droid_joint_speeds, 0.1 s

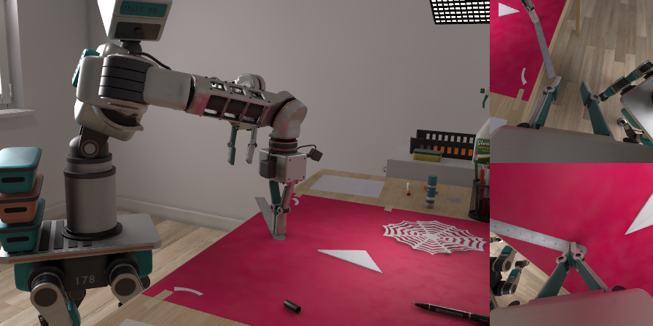R joints 75 105 -62 108 124 -94 17, 420 -651 16, 0 0 -100, 28 -96 0, 0. L joints 107 -9 -81 79 -98 76 -73, 452 -277 101, -30 -57 -76, -74 64 -19, 46. Torso joints 132. Camera -11 -1592 396, 33 92 -22, 94 -34 3

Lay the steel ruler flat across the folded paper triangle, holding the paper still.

[-0.03, -0.02, 0.25, -0.09, 0.16, -0.31, 0.22, 1.00, -0.27, -0.05, 0.04, -0.10, -0.04, -0.29, 0.26, 0.68, 0.000]
